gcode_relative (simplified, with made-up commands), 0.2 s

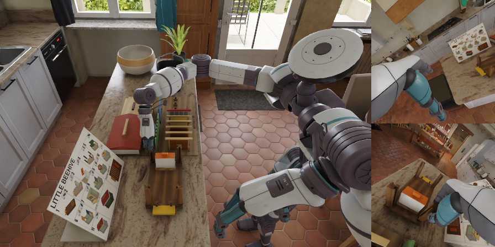R 757 -70 1107, 0 3 -100, 12 99 3, 6, tips 22 39 153, 24 76 154, 9 55 79. L 526 543 1492, 0 0 -100, -100 0 0, 119, tips 21 14 152, 30 -130 154, 6 -130 154. Base. Camera 712 767 1986, -12 -74 -66, -99 14 2

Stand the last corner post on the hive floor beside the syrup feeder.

T1 G91 G1 X0.0 Y0.6 Z-0.5 A-0.1 B0.2 C-0.3 S0.0
